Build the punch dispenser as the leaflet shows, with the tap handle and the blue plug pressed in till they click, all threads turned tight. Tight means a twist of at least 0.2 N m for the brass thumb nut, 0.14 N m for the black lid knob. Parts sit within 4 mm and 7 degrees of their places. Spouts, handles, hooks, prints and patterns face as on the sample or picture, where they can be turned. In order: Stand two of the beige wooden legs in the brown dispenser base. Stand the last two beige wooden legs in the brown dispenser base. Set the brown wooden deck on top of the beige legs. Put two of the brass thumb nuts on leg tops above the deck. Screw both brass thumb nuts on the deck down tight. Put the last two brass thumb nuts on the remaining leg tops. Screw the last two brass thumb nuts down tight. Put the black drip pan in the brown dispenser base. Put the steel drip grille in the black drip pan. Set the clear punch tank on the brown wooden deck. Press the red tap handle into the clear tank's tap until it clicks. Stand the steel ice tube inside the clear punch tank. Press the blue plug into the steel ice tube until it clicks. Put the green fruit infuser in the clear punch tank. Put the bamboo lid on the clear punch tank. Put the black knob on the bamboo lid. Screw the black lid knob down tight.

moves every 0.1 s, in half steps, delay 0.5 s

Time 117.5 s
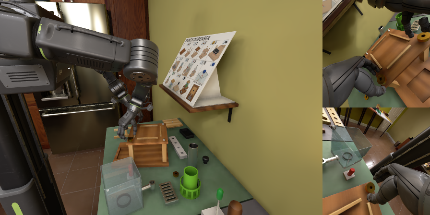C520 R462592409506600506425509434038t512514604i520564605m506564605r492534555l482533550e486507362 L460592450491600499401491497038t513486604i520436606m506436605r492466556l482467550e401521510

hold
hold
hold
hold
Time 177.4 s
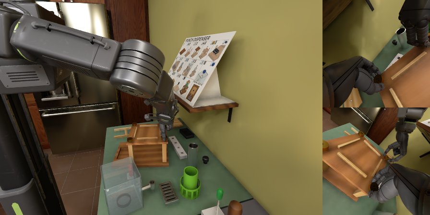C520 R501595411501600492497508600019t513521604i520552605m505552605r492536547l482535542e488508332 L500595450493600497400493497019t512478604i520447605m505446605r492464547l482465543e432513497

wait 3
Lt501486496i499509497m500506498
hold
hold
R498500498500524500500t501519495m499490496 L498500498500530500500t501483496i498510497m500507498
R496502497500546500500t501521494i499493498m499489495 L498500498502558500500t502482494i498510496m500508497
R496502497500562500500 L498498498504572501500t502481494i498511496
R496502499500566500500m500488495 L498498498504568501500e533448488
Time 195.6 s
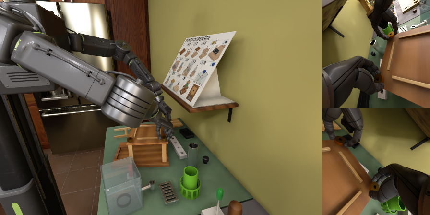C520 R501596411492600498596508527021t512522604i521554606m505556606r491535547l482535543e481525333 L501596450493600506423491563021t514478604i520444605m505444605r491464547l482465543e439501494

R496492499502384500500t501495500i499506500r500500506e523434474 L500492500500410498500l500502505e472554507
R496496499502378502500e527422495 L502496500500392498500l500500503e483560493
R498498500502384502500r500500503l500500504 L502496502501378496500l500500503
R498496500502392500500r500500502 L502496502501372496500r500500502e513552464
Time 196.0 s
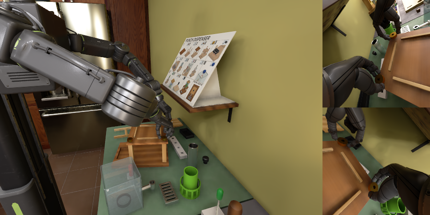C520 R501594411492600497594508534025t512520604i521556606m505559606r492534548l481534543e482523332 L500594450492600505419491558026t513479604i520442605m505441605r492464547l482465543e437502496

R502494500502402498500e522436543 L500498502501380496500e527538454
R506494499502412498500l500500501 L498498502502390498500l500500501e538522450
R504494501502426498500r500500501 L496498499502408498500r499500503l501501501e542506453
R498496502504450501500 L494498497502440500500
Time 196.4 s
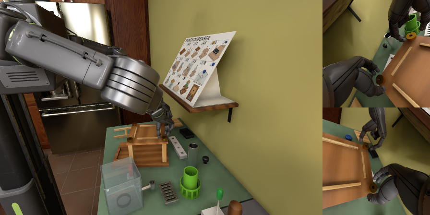C520 R500593411495600492558510581038t512514604i520565606m505565606r492534553l482533546e485514327 L500592450490599501402490516037t513486604i520436605m505435605r492466551l482467547e432510498

hold
hold
hold
hold
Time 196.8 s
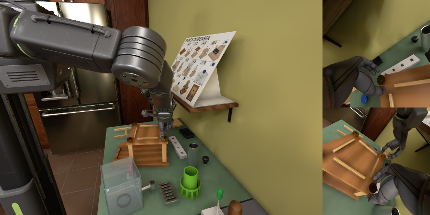C520 R501592410500599490504510599039t513514604i520565606m505565606r492534555l482533550e489503332 L500592451493600495414491449038t513486604i520436605m505435605r492466553l482466549e435517492

L498500500
hold
R498504500t500504501i500495500m500495500 L498506498t500495500i500505500m500504500
R498518500t500510501i500489500m500489500 L498520500t500490500i500510500m500510500e510496490
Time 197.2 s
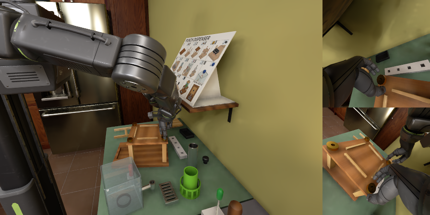C520 R501592410501600492482508598039t513514604i520565606m505565606r492534555l482533550e489506332 L500592450494600494430491429038t513486604i520436605m505435605r491466556l482467550e439517488

R498526500t500512500i500488500m500488500 L498528500t500488500i500511500m500511500e512492488
R498520500t500505499i500497499m500497499 Lt500497500i499502500m500501500
R500508500t501510497i500495498m500495498r500500498l500500499 L498508500t501491498i499504499m500503499r500500498l500500499
R498502500t502517495i499493498m500494497l500500498 L498500502500502500500t502484495i499506498m500506497l500500498
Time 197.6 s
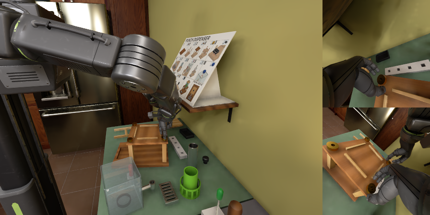C520 R501592411501600492482508598039t513514604i520565606m505565606r492534555l482533550e488506332 L500592450494600494430491429038t513486604i520436605m505435605r491466556l482467550e439517488

R498500500498510498500t502519494i499490497m500491497r500500497l501500498 L498498502500518500500i499508497m500508497r500500497l501500498
R498500500498530498500l501500498 L498498500500556500500t501488497i499507498m500507498l501500498
R498500500498550500500t502519494i498490497r500500498l501500498e506476503 L498498500500592500500r500500498l501499498
R496500499500562500500r500500498e503488496 L498498498500616500500t499487496r500500498
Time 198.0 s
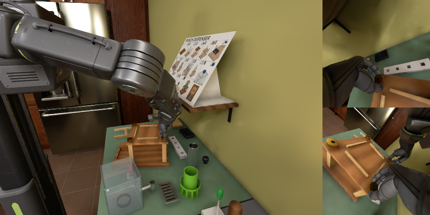C520 R501595411501600492482508598022t513521605i520555606m505555606r492534555l482533550e488508333 L500595450494600494430491429022t513478605i520445606m505443605r491466556l482467550e440516487

R496498501502566500500m499492497r500500498l500500498 L498498498498622500500t499485495i499508498m500507498r500500498l500500498
R496500499502566500500 L498498498498614500500t499483495r500500498l500500498
R500500500502566500500t504519494r500500498l500500498 L498498498498600498500t500482494i499509498m500508497r500500498
R500500500500568498500 L498498498498584498500r500500498l500500498
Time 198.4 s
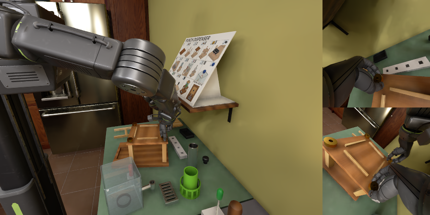C520 R501596411502600491488509599019t512523604i520554605m506555605r492534553l482533548e488507334 L500596450493600495423491437019t514476604i520445605m505444604r491467553l483467548e439515488

R500500498500576498500 L498498500500570500500r500499498l500499498
R500498498500588498500r499501498l500501499e477558494 L498498500500560500500e521466488
R501500496500602498500 L498498500500552500500e519474487
R500500498500614498500e480554529 L498498500500550500500e512488490
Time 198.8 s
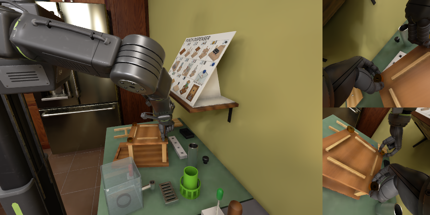C520 R501596411498600491523509597019t511523604i520554605m505555605r492533551l482533546e488507331 L500596450490600500400490498019t514476604i520445605m505444605r492467551l482467546e436509495

R500498498500608498500e484544540 L498498500500542498500t499483494r500499499l500499500
R498498498500576498500 L498498500498528498500
Rr500501499l500501499
R498500498
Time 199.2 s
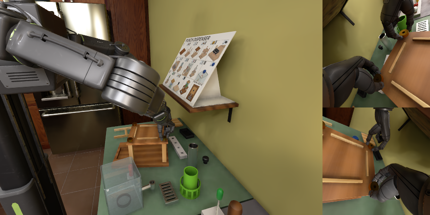C520 R501596411494600493561509579019t512523604i519555605m505554605r492534549l482533544e484517327 L500596450491600504409491541018t513476604i520446605m505444605r492466548l482466543e438502495

hold
hold
Rt503516496i499491498m500493498r500501500 Lt499485496i499507498m499507498r500499499
R498498500500498500500t501507498i500496499m500497499 L498500500t499494498i500503499m500503499e493514503
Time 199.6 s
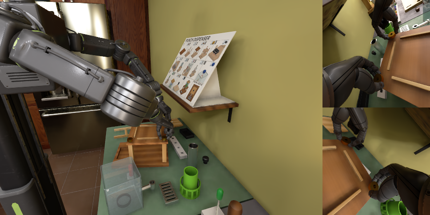C520 R501596411492600497594509533019t512523604i519555605m505554605r491534548l482534544e482524332 L500596450493600506422491562018t513476604i520446605m506444605r492465548l482465543e439501494

Rt500499500i500501500m500501500r500499500 Lt500501500i500499500m500499500r500501500e489520506
R498496500t500499500r500499500 L498498500500498500500t500501500r500501501
R498486500500488500500t500498500i499502500m500502500 L496486499500488500500t500501500i500498500m500498500e490506510
R498474500500470500500t500498500i500502500m500502500 L494474497500472500500t499502500i500498500m500497500e483504517
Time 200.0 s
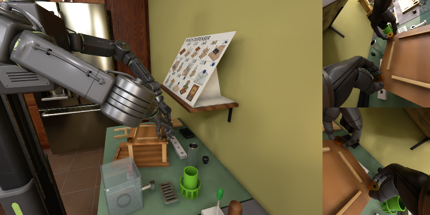C520 R501596411492600498596508527019t512523604i519555605m505554605r492535547l482535543e481525333 L500596450494600505423492563019t513476604i520446605m506444605r492465547l482465543e439501494

R498476500500436500500t500496500i500505500m500504500e516458470 L494474497500452500500t499504500i500495500m500495500e474518519
R496484499500404500500t500494500i500507500m500507500r500500503l500499501e519444467 L496482497500432500500t499507500i499492500m500493500r500500503l500501501e470538517
R496492499500384500500i500506500r500499503l500498504e523434474 L498492500500410498500m500495500r500501503l501502503e472556507
R496496497500378502500m500505500r500499506l500499503e528424493 L502496500500392498500r500499504l501502505e483562493
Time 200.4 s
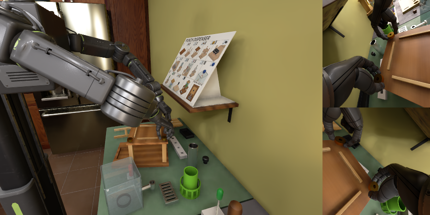C520 R501595411492600497596508528023t512521604i520556605m505556605r492535547l482535543e481525333 L500596450493600505423492563022t514478604i521444605m505443605r492465548l482465543e438503495

R496498497502382502500l501499505 L504496503500378498500t500502500r500501504
R498496500502390502500 L502496502500372498500r500500504l500500503e513554462
R504496501502402498500r500500502l501499503e520438543 L500498502502378498500r500501503e527538454
R508494501502412498500r500500502 L496498499502388498500l500500502e538524448
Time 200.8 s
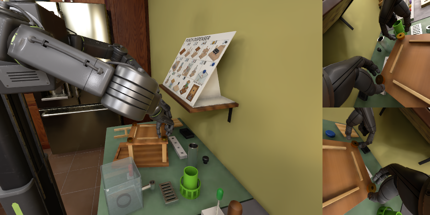C520 R501592411494600494578509562033t512516604i520562605m505561605r492534548l482535543e483519329 L500593450491600503408491539033t513483604i520438605m505437605r492465549l482465544e434505498

R504494501502426498500l500500501 L496498499502408498500e542506453
R496494501504450501500l500500501 L496498497502442500500
L496498497502472500500
hold
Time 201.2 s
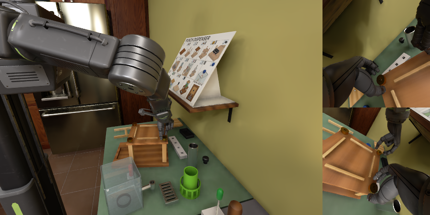C520 R500593410497599490521511597037t512514604i520564605m505565605r492534553l482533548e488506330 L500592450491600497405490472038t513486604i520435605m505435605r492466554l482467548e432515496

hold
hold
hold
hold
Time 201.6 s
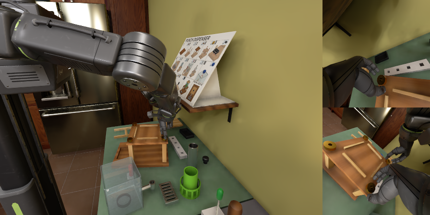C520 R501592411502600491484509598038t512514604i520564605m505565605r492533555l482533550e489505333 L500592450494600494428491431038t513486604i520435605m505435605r492466555l482467550e437517489

R498516500t501505500i500495500m500496500 L498514500t500496500i500505500m500504500e508498491
R498528500t501510500i500490500m500490500 L498528500t500490500i500510500m500510500e513494486
R498526500t500512500i500489500m500488500 Lt500488500i500512500m500512500e512494488
R498512500t500503500i500498500m500499500 Lt500497500i500501500m500501500
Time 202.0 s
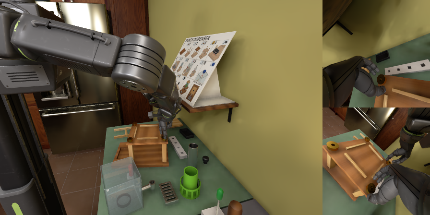C520 R501592411502600491482509598038t512514604i520564605m505565605r492534555l482533550e489506332 L500592450494600494430491429038t513486604i520435605m505435605r492466555l482467550e438517488

R498502500500502500500t500508498i500497499m500498499r500500499l500500499 Lt501491498i500504499m500503499r500500499l500500499
R498500500500506500500t502516495i499494498m500496498r500500497l500500498 L498500500500508500500t501484495i499506498m499505498r500500497l500500498
R498500500500524500500t502519494i499491497m500492497 L498498500500542500500t502481494i499510497m499509497
R498498500498544500500l501500498e506478503 L500498500500582500500t501484495l501500498
R498498500498560500500t502518494i499489497m500491497r500500498l501501498e504482499 L498498500500612500500t501483494i499510497m500510496r500500498l501500498
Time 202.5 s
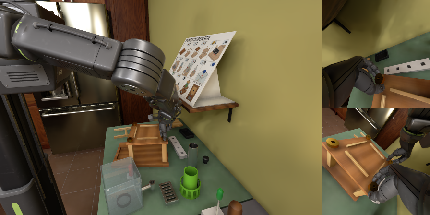C520 R501595411502600491482509598023t513521605i520556606m505557605r492534555l482533550e488508333 L500595450494600494430491429023t513478605i520443606m505443605r492466555l482467550e440516487

R496498501500566500500m500492497r500500498 L498498500498622500500m500509497r500500498
R496498501502566500500r500500498l500500498 L496498497498618500500t500483494r500500498l500500498
R498498500502564498500t503515496i498492498m500493498r500500498l500500498 L496498497498606500500
R500498500502566498500t504517495i498491498r500500498 L498498498498588498500r500500498l500500498
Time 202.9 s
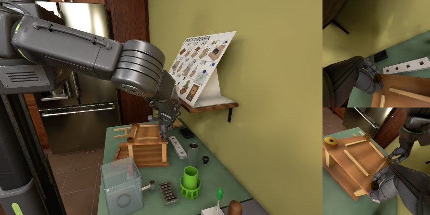C520 R501596411501600491486509599020t512524604i520556605m505556605r492534553l482533548e488508334 L500596450493600495425491434019t513475604i520444605m505443605r492466553l482467548e439516488

R502498498500572498500t504518494i498491497m499492497r500501498l500500498 L498498498498572498500
R502498498500584498500l500501498 L498498498500560500500e525458486
R502498498500596498500r500501499 L498498500500554500500t499483494r499499499l500499499e528462481
R500498498500610498500e477558522 L498498500500550500500e524472482
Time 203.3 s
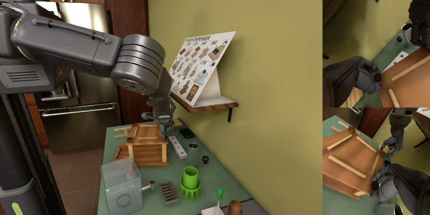C520 R501596411498600490521510597019t511524604i521555605m505556604r492534551l483534546e488507332 L500596450491600499401491493018t514476604i520445605m505444605r492466551l483467546e436510495

R500498498502614498500e484544540 L500498500500546498500e514490490
R498498498502586498500r499501499l500501499 L500498500500532498500
R498498500500550498500 Lr500499499l500499499
Rt503515496i499492498m500493498 L498498498500508500500
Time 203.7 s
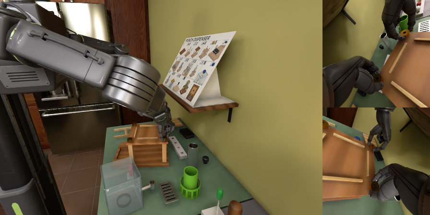C520 R501596411494600492557510581019t512524604i520555605m505556605r492534549l482534544e485516328 L500596450492600503408491538018t514476604i520446605m505444605r492467549l482467545e437503495

Rt503512496i499494498m500494498r500501499
hold
Rt503512497
hold
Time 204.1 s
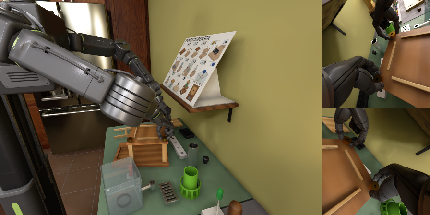C520 R501596411491600497593509535019t512524604i520555605m504556605r492535548l482535543e482524332 L500596450493600505421491561018t513476604i520446605m505445605r491466548l482466544e440500493

Rt501506499i499497499m500497499 Lt500490498i499504499m500504499
Rt499500500i500500501m500500501 Lt500499500i500501500m500501500
Rt500499500i500501500m500501500 L498500500t500501500i500499500m500499500e493514503
Rt500499500i500502500m500502500 L498500500t500501500i500498500m500498500e491518504
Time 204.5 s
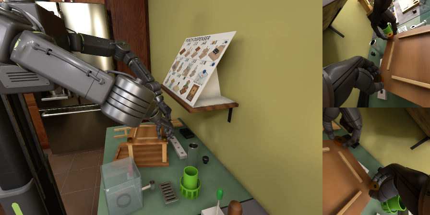C520 R501596411492600498596509526019t513524604i520555605m505556605r491536547l482535542e481525333 L500596450493600505423491563018t513476604i520446605m505445605r491465547l482465543e440500493

R498492498500494500500t500498499i500502499m500502499 L496492499500492500500t500501500i500497500m500497500e490510508
R498478498500480500500t500498500i500503500m500503500 L496478499500480500500t500502500i500497500m500497500e487500514
R498472498500452500500t500493500i500507500m500506500r500499503l500498502 L494472497500462500500t499507500i500493500m500493500r500501503l500501502e480508519
R498480500500418500500l500498504 L494478497500442500500i500493500l500502503e474524519
R496490499500392500500r500498506 L496490497500420500500r500502504l501502505
R496496499500380500500i500502500m501502500r500500504l501499505e524432482 L500494500500400498500r500500505l500500503
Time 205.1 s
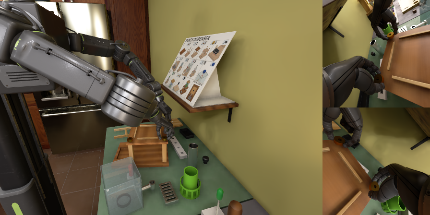C520 R501596411492600498596509526023t512521604i520556605m505558605r492536547l482535542e481525333 L501596450493600505423491563022t514479604i520445605m505444605r491465547l482465543e439502494

R496498499502378500500r500500502 L504496503500384498500r500500504l500500503
R496498499502386502500r500500502l501500503 L503496505501374496500m501499500
R500496498502396500500 L501498504501374496500r500500502e522544459
R506494499502406498500r500500502l500500501e514464533 L498498500502382498500l501500501
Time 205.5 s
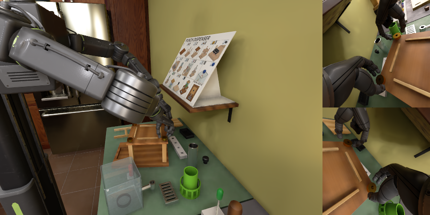C520 R501593411492600495587509548034t512516604i520562605m505563605r492535549l482534544e483520330 L500593450491600504413490549034t513484605i520438605m505437605r492466549l482466545e436503497

R506494501504414499500l500500501 L496498499502394498500e545510447
R500494502504438501500r500500501 L496498497502424500500
R496496501504464501500 L496498497
R496496499r500499501
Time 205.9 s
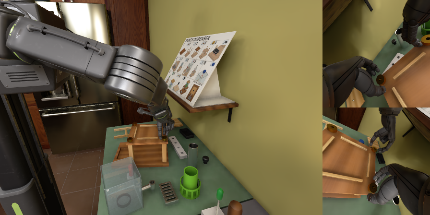C520 R500593411496599490536510593037t512514604i520564605m505565605r492535553l482533549e487509329 L500592450490599498401490489038t513486604i520436605m505436605r492466554l481467549e432513496

hold
hold
hold
R496516499t500505500i500496500m500495500 L496514499t500495500i499505500m500505500e510494492
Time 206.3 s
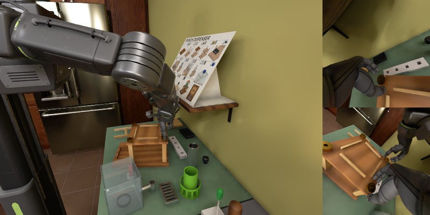C520 R501592411501600490488510599038t512514604i520564605m506565605r492534555l482533550e489506332 L500592451494600494426491434038t513486604i520436605m506435605r492466555l482467549e438516489

R496528501t500511500i500490500m500490500 L496528499t500489500i499510500m500510500e515492487
R496524501t500512500i500489500m500488500 Lt500488500i500511500m500512500e514490488
Rt501504500i500499500m500499500 Lt500496500i500501500m500501500
R498502500500502500500t501510497i499497499m500497498r500500498l500500498 Lt501492498i500503499m499502499r500500498l500500499
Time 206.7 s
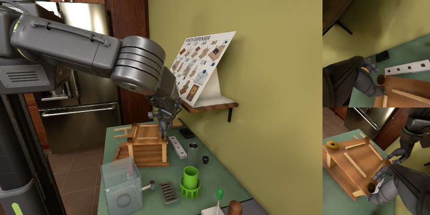C520 R501592411502600492482509598038t512514604i520564605m506565605r492534555l482533550e488507332 L500592450494600493430491429038t513486604i520436605m506435605r492466555l482467550e439516488

R498500500500506500500t502517494i499495498m499495497 L498500500500508498500t501484495i499506498m499505497l500500498
R498500500498524500500t501518494i499493498m499492497r500500497l501500498 L498500500500542500500t502482494i499509498m499508497r500500497
R500498500498544500500i499492498m499491497l501500498 L498500500500582500500t501483494i498510497m500510497l501500498
R498498500500560500500r500500498e507476505 L498498500500612500500i498511497r500500498l501500498
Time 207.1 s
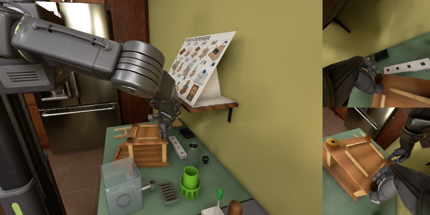C520 R501595411502600491482509598022t512522605i520556605m506557605r492534556l482533550e488509333 L500595450493600494430491429023t513478605i520443605m506443605r492466555l482467550e440515487

R496498501500564500500i499492498r500500498l500500498 L498498500500624500500r500500498
R496498501502566500500t502516495r500500498l500500498 L498498500500618498500i499510497m500508497r500500498l500500498
R498498502502566500500r500500498 L496498497500606498500
R500498500502568498500 L496498497498588500500t500482494i499508497r500500498l500500498
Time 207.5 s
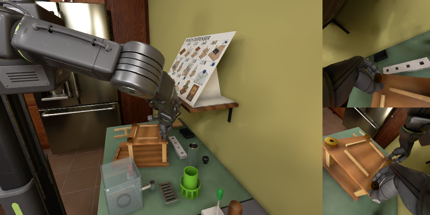C520 R501596411501600491486509599019t513525604i520556605m505557604r492534553l482533548e488508333 L500596450493600494425491434020t513476604i520443605m505443604r492466553l482467548e440514488

R502498498500572498500r500500498l500501498 L498498498498574500500
R502498498500582498500 L498498500498562500500e523462488
R502498498500596498500 L498498500500554500500t500488497i499505499m500505499r500499498l500499499e521468486
R500498498500610498500 L498498500500550500500e524474480
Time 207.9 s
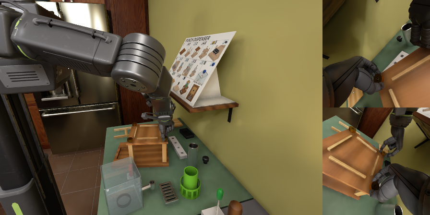C520 R501596411498600490520510597018t512525604i520555605m505557604r492533551l482533546e488506332 L500596450491600500401491493019t513476604i519445605m505445605r492466551l483467546e436509494

R500498498500614498500r500501499l500501499e482548539 L498498500500546498500e517486487
R498498498500586498500 L500498498500532498500r500499499l500499499
hold
R498498500500520498500 L496498497
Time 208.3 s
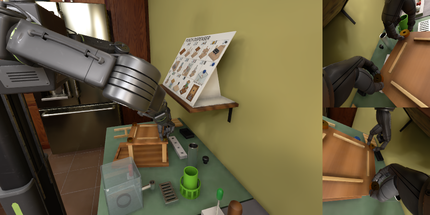C520 R501596411494600492557510581019t512524604i520555605m505556604r492533549l482534544e485516328 L500596450492600504408491538019t513476604i520445604m505444604r492467549l482467544e438502495

R498498500r499501499 Lt499486496i500507499m500506498r499499499
L496498497500502500500
Li499507498
Lt499485496i499507498r500499500
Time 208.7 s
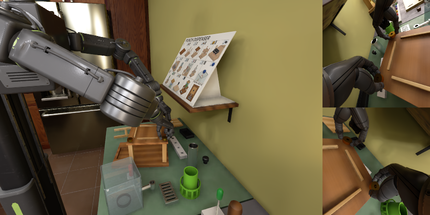C520 R501596411491600497593509535019t513524604i520555605m505556604r492534548l482535543e481524332 L500596450493600506421491561020t513477604i519444605m505444605r492466548l482465543e440499493

Lt500485495
hold
Rt501509498i499496499m500496499r500501500 Lt500492498i499504499m500503499
Rt500501500i500499500m500499500r500500499 L498500500t500501500i499500500m500501500r500501500
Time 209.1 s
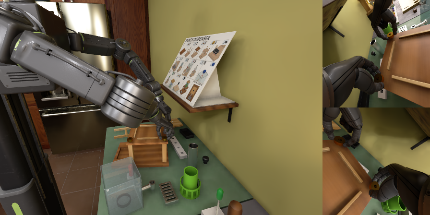C520 R501596411492600498596508526019t513524604i520555605m505556604r491535547l482535543e481525333 L500596450493600506423491563020t513477604i520445605m505444605r491464547l482465543e441499493

Rt500499500i500501500m500501500r500499500 Li500499500m500499500e495514503
R498500500t500499500i500502500m500502500r500499500 Lt500501500i500498500m500498500
R498492500500492500500t500499500i500503500m500503500 L496492499500492500500t500501500i500497500m500497500e490508508
R498478500500480500500t500498500i500503500m500503500r500501500 L494478497500480500500t500502500i500497500m500497500e487500514
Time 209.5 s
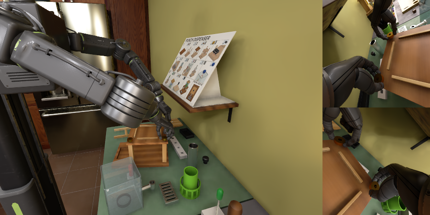C520 R501596411492600498596509526019t513524604i520555605m505556604r491535547l482535543e481525333 L500596450493600506423491563020t513477604i520445605m505444605r491464547l482465543e440499493

R498472498500454500500t500492500i500506500m500506500r500500503l500500502e515462476 L494474497500462500500t500507500i500493500m500493500r500500502l500501503e478510520
R496480497500418500500i500506500l500499503e519450467 L494480497500442500500r500501503
R496490497500392500500r500499506l500498505e520440469 L496488497500420500500r500501506l501502505
R496496497500378500500e524430482 L502494500500400498500r500501505l500500503
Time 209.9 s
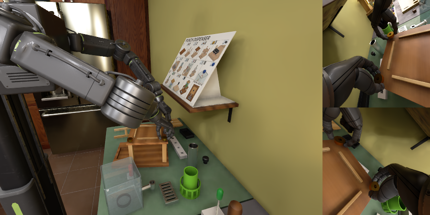C520 R501596411492600498596509527023t512522604i520557605m505558605r491534547l482535543e481525333 L500596450493600506423491563024t513479604i520443605m505443605r492465547l482465543e440500494

R496496499500378502500r500500502l500500502 L504496503501384496500l500500503
R498496500502386502500r500500502l501500501 L504498503501374496500r500501502l500500501e503560472
R502496500502396500500l501500501 L500498502501374496500r500500502l500500501e522544459
R506494499502408498500i500501500l501499502e512468531 L498498502500382498500l500500501
